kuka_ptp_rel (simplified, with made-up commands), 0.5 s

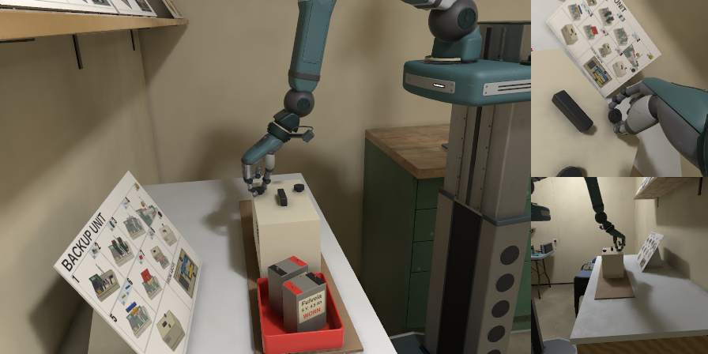R joints 0 55 113 -25 -2, 583 17 185, 1 -2 -100, 100 4 1, 7, tips 0 31 124, 31 63 126, 6 44 70. Torso joints 952. Camera 785 1007 587, -20 -92 -35, -97 23 -5

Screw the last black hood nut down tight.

GRIP(0.0)
SET_thumb({thumb_x 13.0, thumb_y 8.4, thumb_z -0.7})
SET_index({index_x -8.1, index_y -9.7, index_z -3.0})
